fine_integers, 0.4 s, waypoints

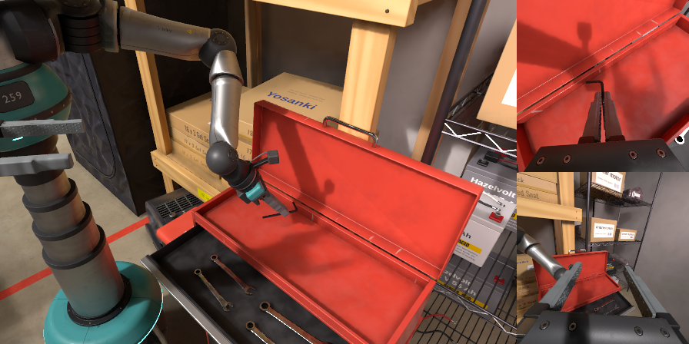R 383 -9 1144, 53 84 -7, 85 -53 2, 80. L 419 387 784, 32 52 -79, 86 -51 0, 5. Camera 828 -111 1376, -57 57 -59, 72 70 -1
38330,-869,114393,-16708,-9422,-15747,8000,41876,38729,78440,-23508,-13396,-8083,485

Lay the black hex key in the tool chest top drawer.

38331,-863,114389,-16713,-9423,-15745,8000,34822,25848,77968,-24272,-12106,-8246,0
